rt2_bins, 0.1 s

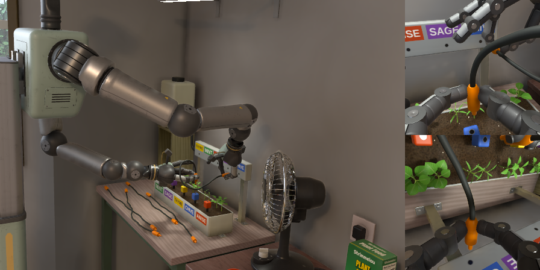R 652 -184 212, 13 51 -85, -13 86 49, 7, tips 0 -14 144, 23 79 145, 0 11 144, -23 84 143. L 558 -112 194, 96 -25 -11, -26 -96 -12, 7, tips 0 14 143, 23 -78 145, 0 -11 144, -23 -78 145. Base. Camera -318 -1597 751, 51 83 -22, 86 -51 5

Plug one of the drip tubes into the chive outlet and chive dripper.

0 128 128 129 128 128 128 255 128 128 128 128 128 128 128 128 128 128 128 128 128 128 128 128 128 128 255 128 128 128 128 128 128 128 128 128 128 128 128 128 128 128
